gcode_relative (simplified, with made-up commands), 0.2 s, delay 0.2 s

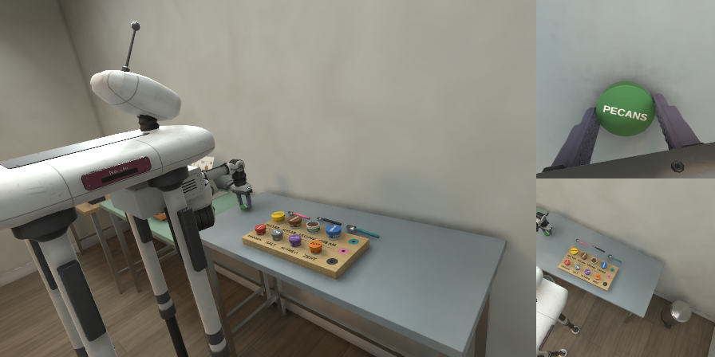R 734 349 30, 1 -1 -100, -1 100 -1, 58. Base. Camera -228 -841 649, 67 68 -31, 67 -73 -16

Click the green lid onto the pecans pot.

G91 G1 X-6.7 Y-40.5 Z18.5 A0.0 B0.0 C0.0 S47.3
